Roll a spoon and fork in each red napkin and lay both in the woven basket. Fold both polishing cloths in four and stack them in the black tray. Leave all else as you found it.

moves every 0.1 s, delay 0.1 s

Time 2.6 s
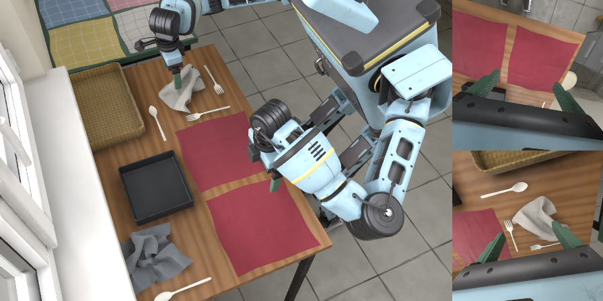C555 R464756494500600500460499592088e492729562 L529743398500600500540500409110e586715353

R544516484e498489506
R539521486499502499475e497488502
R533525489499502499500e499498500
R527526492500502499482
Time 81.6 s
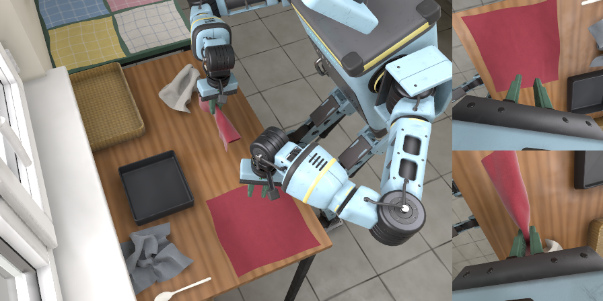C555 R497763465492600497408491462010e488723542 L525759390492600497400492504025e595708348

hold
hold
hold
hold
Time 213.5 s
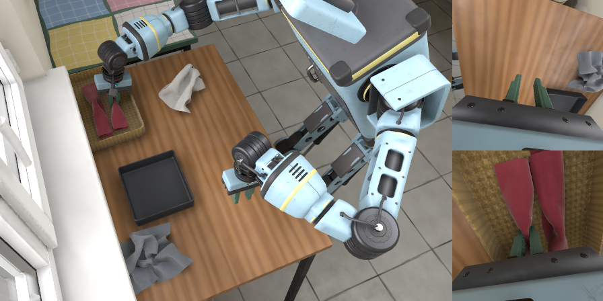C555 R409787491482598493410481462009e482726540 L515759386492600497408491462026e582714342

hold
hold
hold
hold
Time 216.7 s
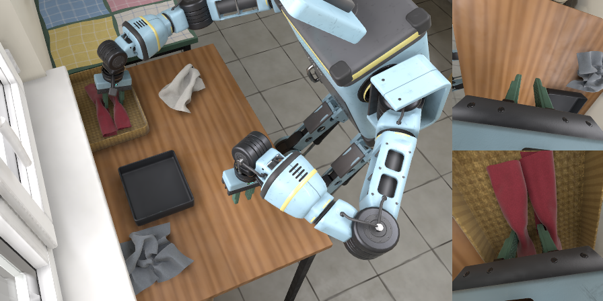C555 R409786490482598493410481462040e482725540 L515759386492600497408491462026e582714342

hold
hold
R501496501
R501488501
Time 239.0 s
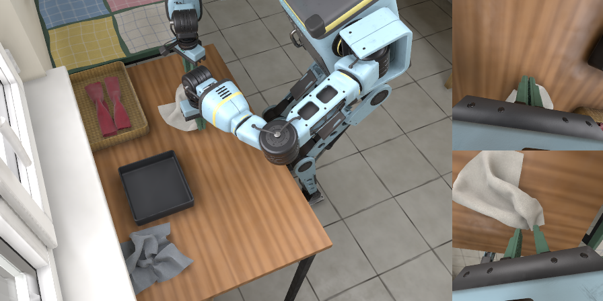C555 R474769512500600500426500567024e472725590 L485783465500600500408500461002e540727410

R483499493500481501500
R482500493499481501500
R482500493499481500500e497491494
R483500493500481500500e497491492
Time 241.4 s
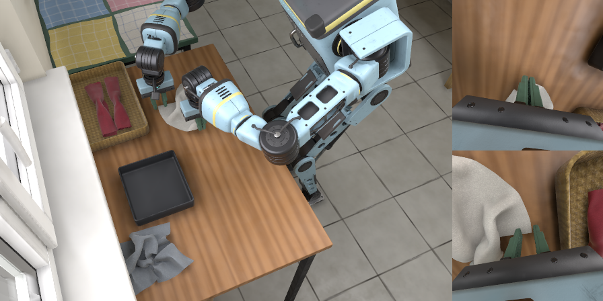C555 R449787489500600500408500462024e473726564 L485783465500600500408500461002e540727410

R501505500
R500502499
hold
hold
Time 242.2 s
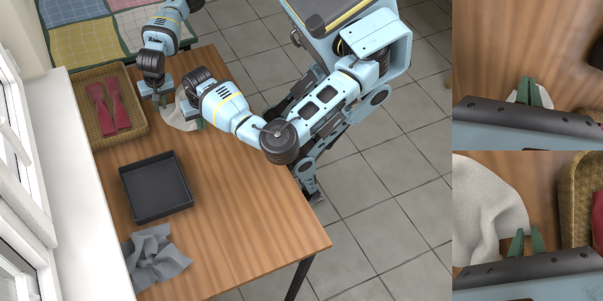C555 R449788489500600500408500461015e473727564 L485783465500600500408500461002e540727410

hold
R500502500500500500492
R499502500e499496499
R499502500500500500504e499496499
Re499498499
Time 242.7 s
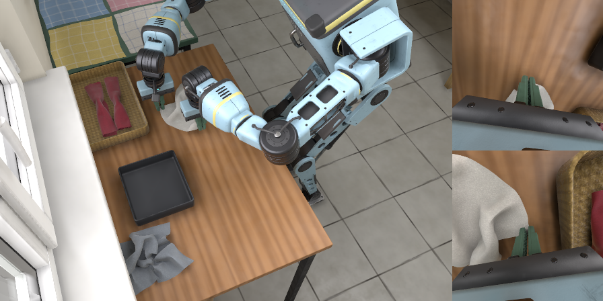C555 R448788489500600500408500461005e473726563 L485783465500600500408500461002e540727410

hold
R500502500500500500495
hold
R499502500
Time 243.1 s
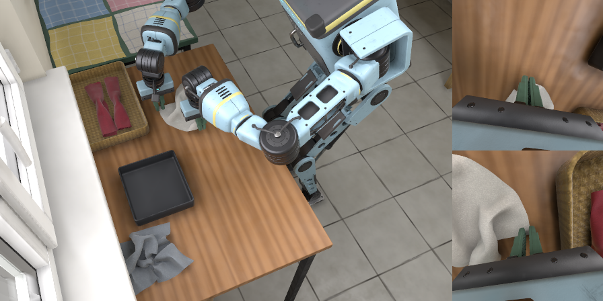C555 R448788489500600500408500461003e473726563 L485783465500600500408500461002e540727410

hold
hold
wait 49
R500498500501500499500
R501495500501500499517
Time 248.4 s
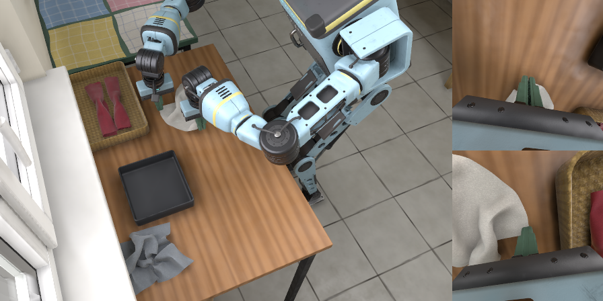C555 R448788489500600500408500461000e473726563 L485783465500600500408500461002e540727410

R501494500500500499500
R502496501500500498530
hold
R501500500501500499500
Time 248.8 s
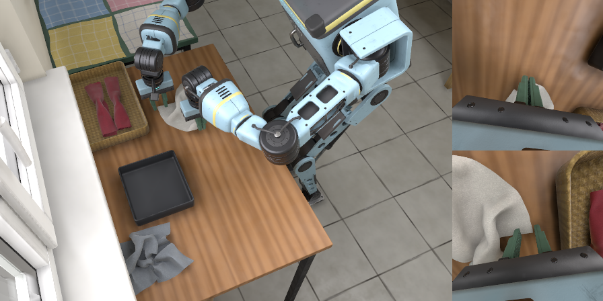C555 R449786490503600501408503461030e473725563 L485783465500600500408500461002e540727410

R501500500
hold
hold
hold
R500503500
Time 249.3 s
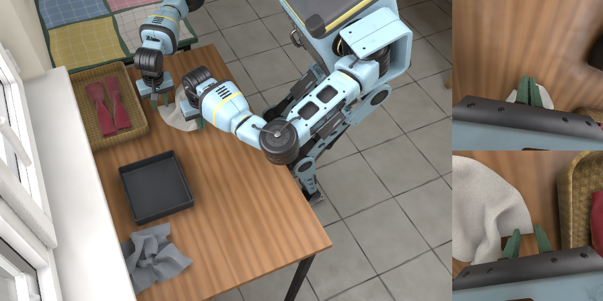C555 R449786489503600501408503461030e473725562 L485783465500600500408500461002e540727410

R500505500
R500507500
R500506500
hold
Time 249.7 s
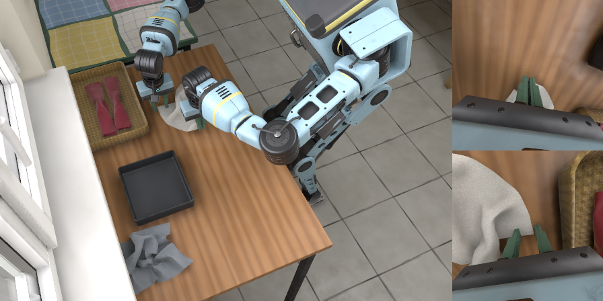C555 R449788489503600501408503461029e473726562 L485783465500600500408500461002e540727410

hold
R500503500500500500495
hold
R501502500500500499500
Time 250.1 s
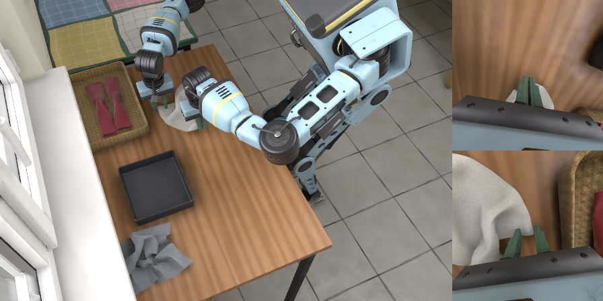C555 R449788489502600501408503461025e473726562 L485783465500600500408500461002e540727410

hold
R501503500500500499494
R500503499
hold
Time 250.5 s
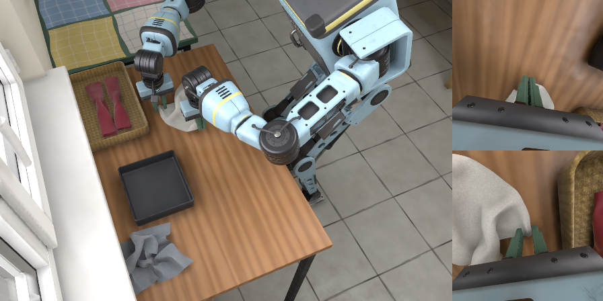C555 R449788489503600501408503461019e473726562 L485783465500600500408500461002e540727410

hold
R500503500500500500495
hold
R500503500500500500496
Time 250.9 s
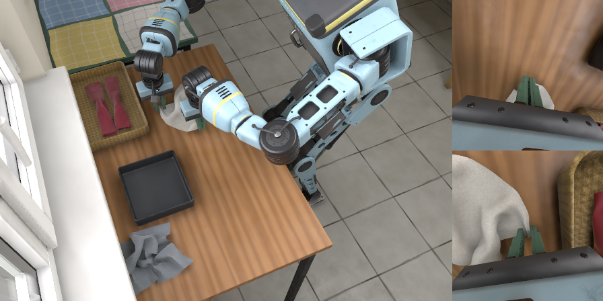C555 R449788489503600502408503461014e474726562 L485783465500600500408500461002e540727410

hold
R499503500500500500497
hold
R499503500500500500505
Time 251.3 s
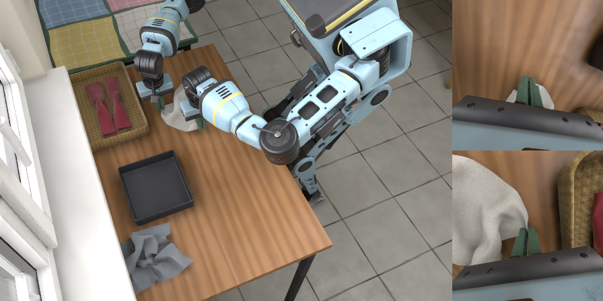C555 R449788489503600502408503461005e474726561 L485783465500600500408500461002e540727410

hold
hold
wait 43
R500503500500500500497
hold
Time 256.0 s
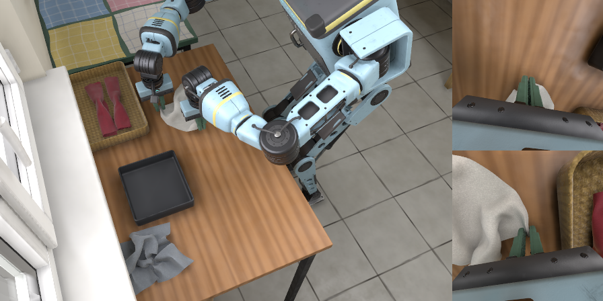C555 R449788489503600502408503461010e474726561 L485783465500600500408500461002e540727410

hold
R499503500
R499503500500500500495
hold
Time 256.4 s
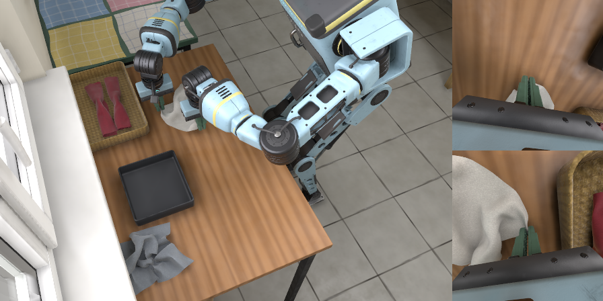C555 R449788489503600502408503461005e474726561 L485783465500600500408500461002e540727410

hold
R499503500
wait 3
R501493502499500502500 L498493497500500501500
R503482503498500504500 L496484493499500503500
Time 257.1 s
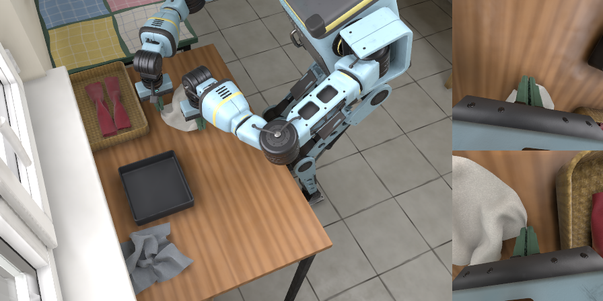C555 R448788489503600502408503461002e474726561 L485783465500600500408500461002e540727410

R504468504497500506500 L493474490498500505500
R505460505497500507500 L492468489498500506500
R504456505497500508500 L490464488497500506500
R501457503497500508500 L490464489497500506500
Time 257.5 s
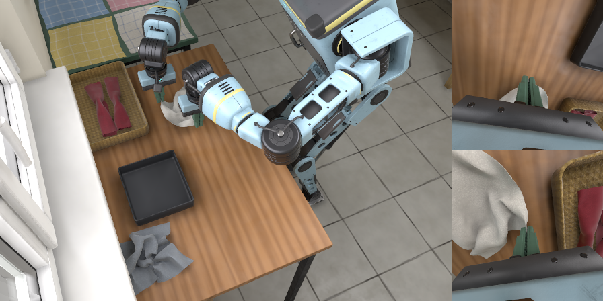C555 R450776491494600498408494461001e471721568 L482773461493600498408493461002e541722407

R499457502497500508500 L489463489497500508500
R499457502496500509500e496478510 L489463489496500509500
R500456502496500510500e496475510 L488461490496500510500
R499456502496500510500e497478508 L488460490496500510500e501476495
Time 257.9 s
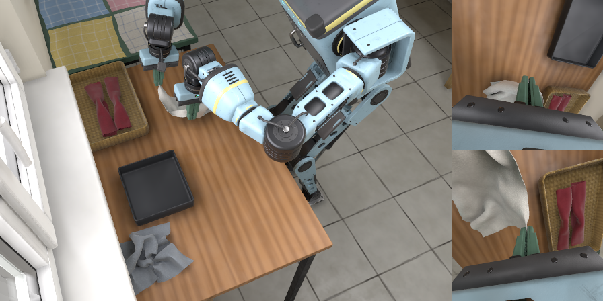C555 R450758492482598492410480462002e469713573 L478757456482598493410481462002e541714405

R499457502497500509500e498480507 L488460490496500509500
R498455501496500509500 L487458491496500510500
R498456501496500510500 L487458491495500510500
R498457502496500510500 L487458492495500510500
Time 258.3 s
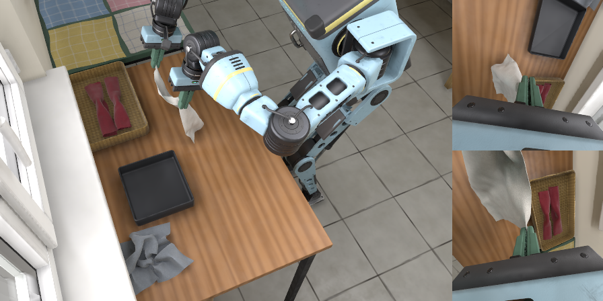C555 R450739492468594486413465464002e468704577 L472739452468594487413466463002e541705403

R499465501497500508500 L489465494497500508500
R498474500498500505500 L491473495498500506500
R499486499499500503500 L495486497
L498496499
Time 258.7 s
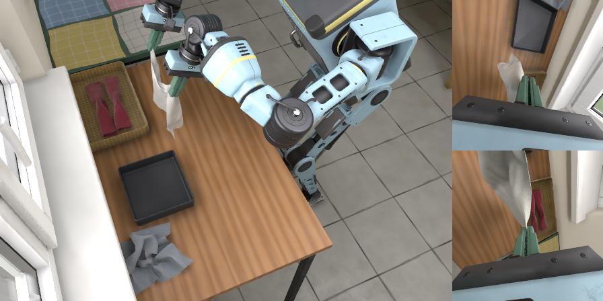C555 R449723493458589482418454466002e468697578 L468724449457589482418454466002e541698403

R500500500
hold
hold
hold
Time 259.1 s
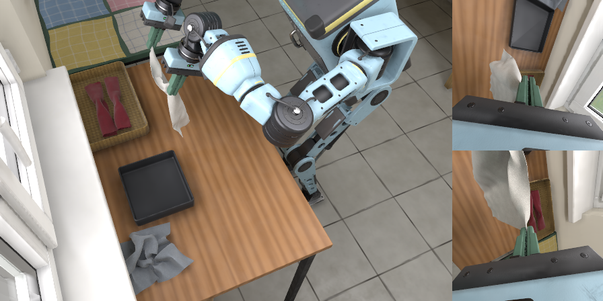C555 R449722493457588482419453466002e468696578 L467723449457588482419453466002e541697404

hold
hold
hold
hold
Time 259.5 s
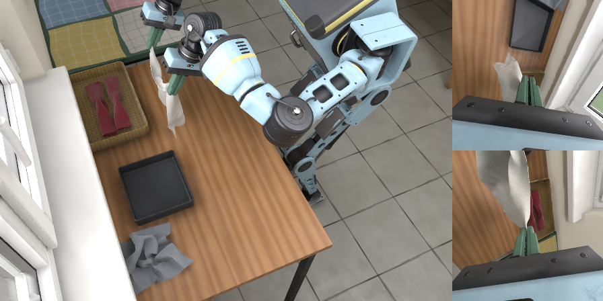C555 R449722493457588482419453466002e468696578 L467723449457588482419453466002e541697404

hold
hold
hold
hold
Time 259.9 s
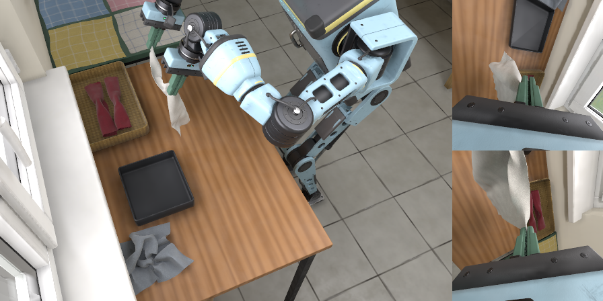C555 R449722493457588482419453466002e468696578 L467723449457588482419453466002e541697404

hold
hold
hold
hold
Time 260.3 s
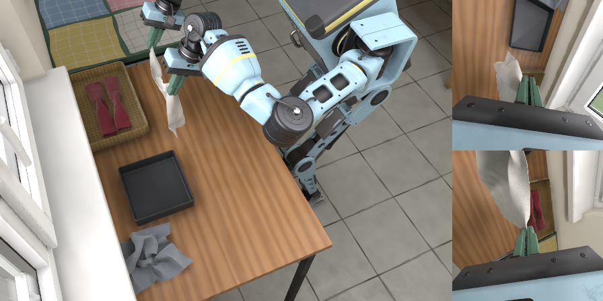C555 R449722493457588482419453466002e468696578 L467723449457588482419453466002e541697404

hold
hold
hold
hold
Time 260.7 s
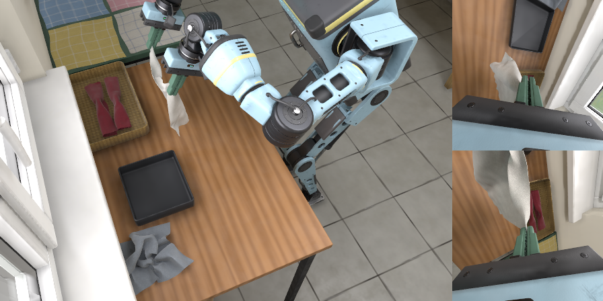C555 R449722493457588482419453466002e468696578 L467723449457588482419453466002e541697404

hold
hold
hold
hold
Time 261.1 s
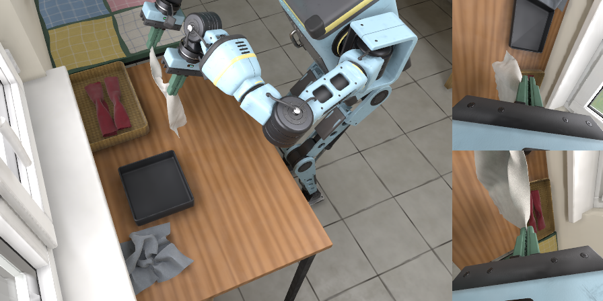C555 R449722493457588482419453466002e468696578 L467723449457588482419453466002e541697404

hold
hold
hold
hold
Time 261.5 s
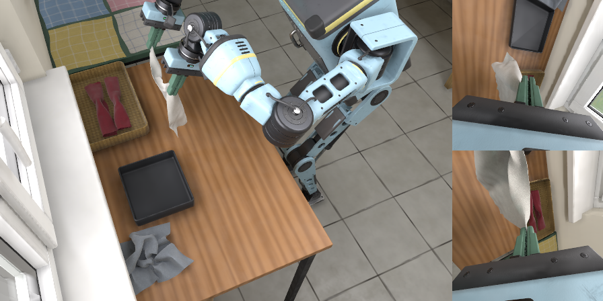C555 R449722493457588482419453466002e468696578 L467723449457588482419453466002e541697404

hold
hold
hold
hold
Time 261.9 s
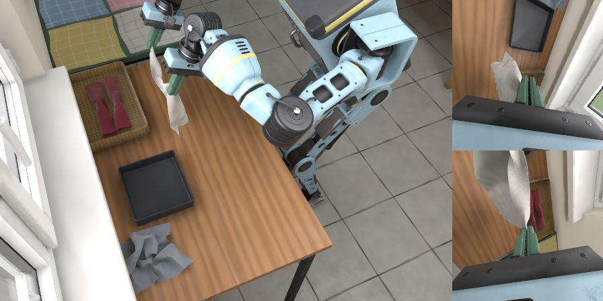C555 R449722493457588482419453466002e468696578 L467723449457588482419453466002e541697404

hold
hold
hold
hold
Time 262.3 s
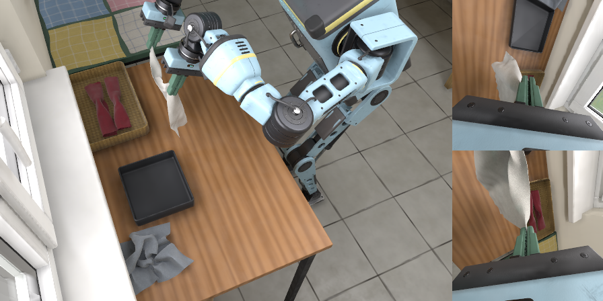C555 R449722493457588482419453466002e468696578 L467723449457588482419453466002e541697404

hold
hold
hold
R494505498 L495505497500500501500
R488511497499500501500 L489511494499500502500
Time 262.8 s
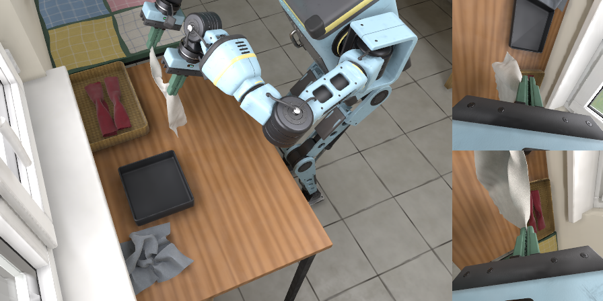C555 R449722493457588482419453466002e468696578 L467723449457588482419453466002e541697404

R486518496499500503500 L488519492499500502500
R489522498499500503500 L491523494499500502500e503509497
R499524501499500502500 L499524498499500502500
R509523504499500502500 L509523503499500502500
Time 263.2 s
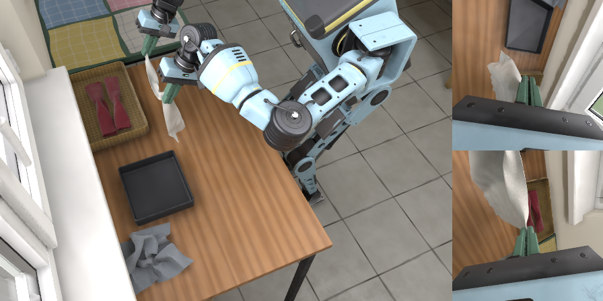C555 R444729491454587481420451466002e468700578 L463730446455587481420451466002e541701403

R516524507499500502500 L517524507499500502500
R520524508499500502500 L520524508499500502500
R521524508499500502500 L520524508499500502500
R519523508e501509508 L519523507
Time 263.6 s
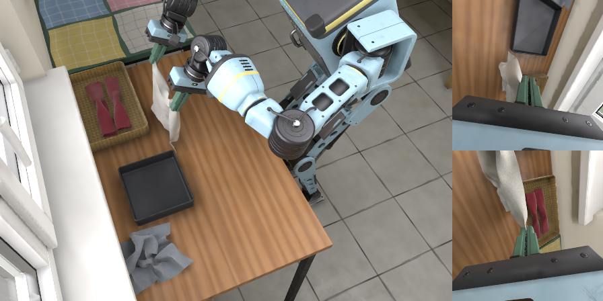C555 R450739494452585479422447467002e468706582 L469740448452585480421448467002e544706400

R519523508500500501500 L519523508499500501500
R518522508500500502500 L518523507499500502500
R519522508499500502500 L518523507
R519522507499500502500 L519522508500500502500
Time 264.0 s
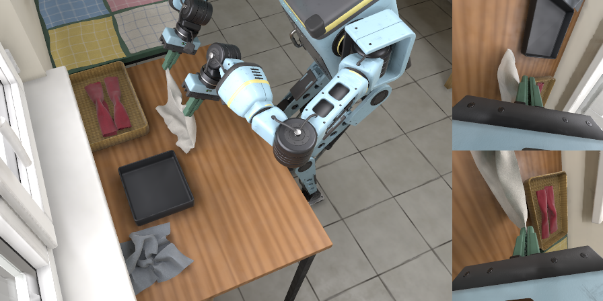C555 R458749497449584479423445467002e469711585 L477750452449583478423445468002e547712399

R519522508 L520522508499500502500
R519521508500500502500 L520522508499500502500e505512499
R520521509499501502500 L520521508e504510500
R520520508499501502500 L520520508499500501500
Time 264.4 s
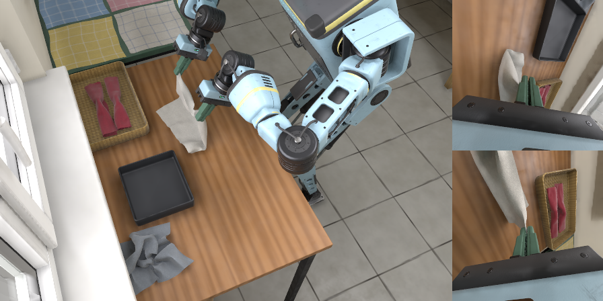C555 R466759501447582478425443468002e470717587 L485759455447582478425442468002e549718398

R521521508499500502500 L521521508499500502500
R521520508499500502500 L520520509499500502500
R521519509499500502500 L521520509499500502500
R522520509500500502500 L522519509499500502500
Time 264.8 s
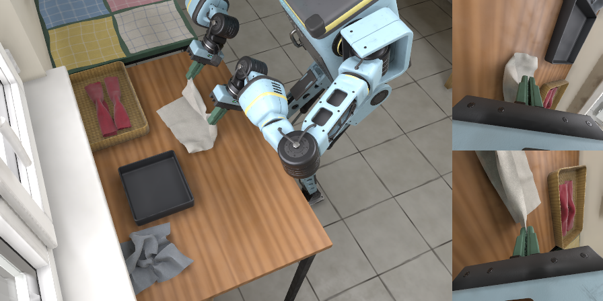C555 R475767504444580477426440470002e472723588 L494768459445580477426440469002e551724398

R522519509500500502500e504513497 L522518508499500502500
R522517509499500502500e504513497 L522518509499500502500
R523515510499500502500e505515497 L523516510499500502500
R524514510500500502500e505516496 L524514510
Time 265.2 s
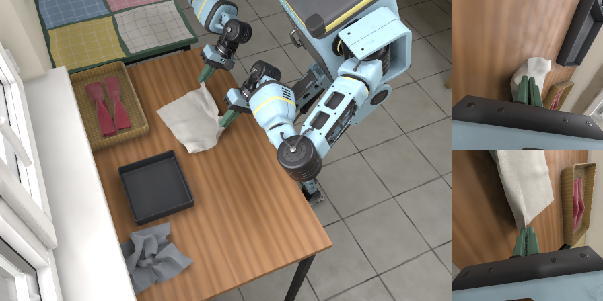C555 R484775508442578476428437470002e473730587 L503776463442578476428437470002e552731400

R525512510e506515494 L525511510499500501500
R525510510e506515494 L525511510
R522507509e505513495 L522508509
R517505507e504510496 L516505507
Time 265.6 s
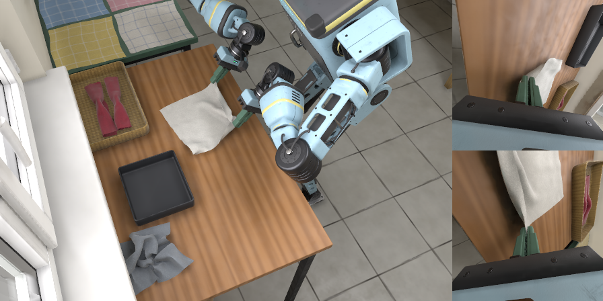C555 R495781513441577475429436470002e476736585 L514781467441576475430435470002e553738403

R508503504e502505498 L508502503
hold
hold
L500500500
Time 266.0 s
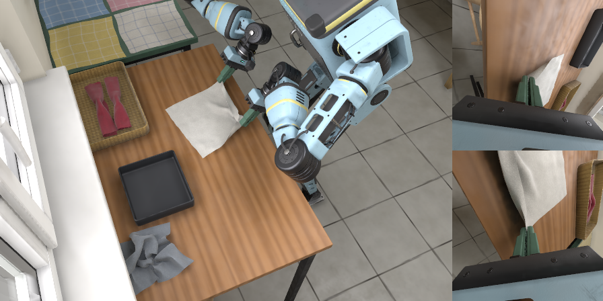C555 R499782515441577475429436470002e477739584 L518783469441576475429436470002e553740405

hold
R497496498501500498500 L499496499500503497500
R493492496502499495500 L497492498499506493500
R489489494504498492500 L496488497498509490500
R487487494505498491500 L494486496498511487500
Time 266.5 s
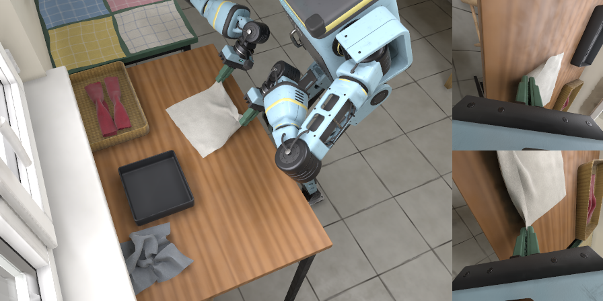C555 R498780514443579476427439469002e476737584 L518781469443579477425439474002e553738404

R486486493505498490500 L493487495498512486500
R486488492505498489500 L493488494498512486500
R487491492506498489500 L493491494499513488500
R487494493505498490500 L493493494500514490500e505479488
